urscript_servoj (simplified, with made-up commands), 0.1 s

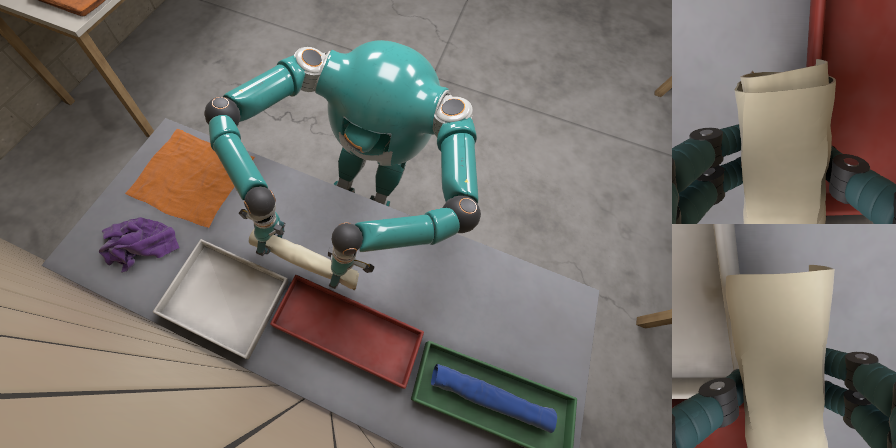R joints 114 51 -77 81 95 -88 -125, 589 -120 136, 7 0 -100, -100 0 -7, 34, tips 0 -26 145, 12 26 147, -12 26 146. L joints 109 48 -69 79 -90 93 55, 590 105 134, 7 0 -100, 100 -2 7, 34, tips 0 26 145, 12 -26 147, -12 -26 146. Torso joints 410. Base. Camera 871 191 1116, -39 -15 -91, -41 91 2
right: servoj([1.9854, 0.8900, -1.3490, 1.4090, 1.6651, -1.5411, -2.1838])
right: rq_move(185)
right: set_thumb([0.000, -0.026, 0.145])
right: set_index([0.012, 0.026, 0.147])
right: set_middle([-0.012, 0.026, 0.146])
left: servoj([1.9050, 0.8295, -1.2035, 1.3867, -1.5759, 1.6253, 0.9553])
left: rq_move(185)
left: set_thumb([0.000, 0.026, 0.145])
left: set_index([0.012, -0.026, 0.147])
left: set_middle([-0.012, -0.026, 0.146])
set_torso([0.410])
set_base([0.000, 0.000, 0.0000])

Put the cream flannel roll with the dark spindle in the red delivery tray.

right: servoj([1.9851, 0.8906, -1.3486, 1.4087, 1.6657, -1.5418, -2.1868])
right: rq_move(216)
right: set_thumb([0.000, -0.009, 0.140])
right: set_index([0.012, 0.013, 0.143])
right: set_middle([-0.012, 0.013, 0.143])
left: servoj([1.9052, 0.8291, -1.2033, 1.3857, -1.5762, 1.6256, 0.9571])
left: rq_move(216)
left: set_thumb([0.000, 0.010, 0.140])
left: set_index([0.012, -0.013, 0.144])
left: set_middle([-0.012, -0.013, 0.143])
set_base([0.004, 0.008, 0.0000])
